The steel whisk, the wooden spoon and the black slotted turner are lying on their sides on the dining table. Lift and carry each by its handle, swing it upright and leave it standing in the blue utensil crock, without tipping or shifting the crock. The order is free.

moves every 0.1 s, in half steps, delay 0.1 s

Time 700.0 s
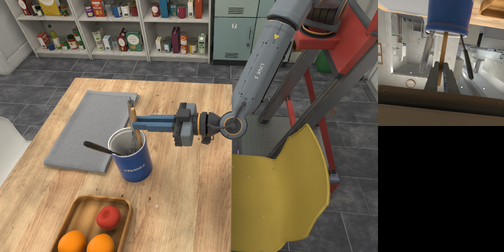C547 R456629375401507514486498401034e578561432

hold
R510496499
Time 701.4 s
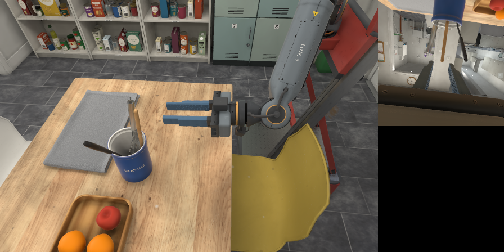C547 R480617372401507514486498401042e592546433

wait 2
R501498498
hold
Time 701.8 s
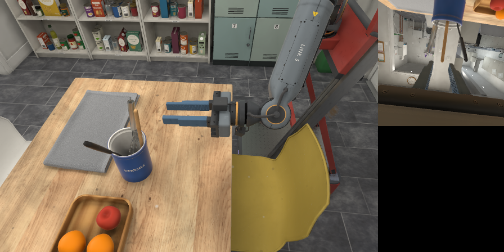C547 R480617372401507514486498401042e592546433

hold
hold
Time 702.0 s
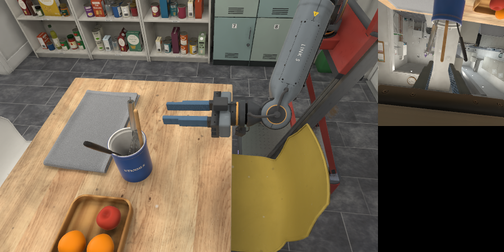C547 R480617371401507514486498401042e592546433

hold
hold
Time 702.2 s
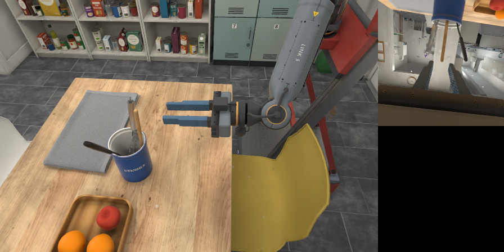C547 R480617371401507514486498401042e592546433

hold
hold
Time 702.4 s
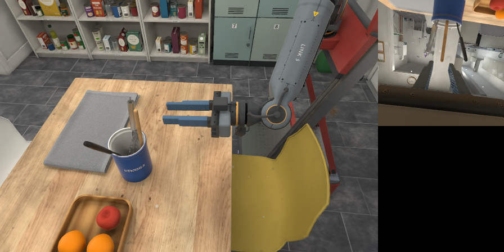C547 R480617371401507514486498401042e592546433

hold
hold
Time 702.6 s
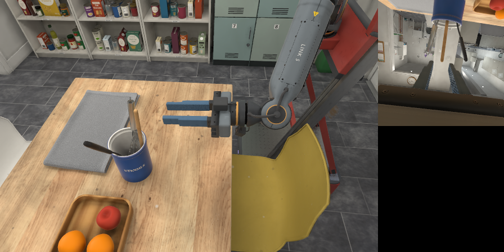C547 R480617371401507514486498401042e592546433

done
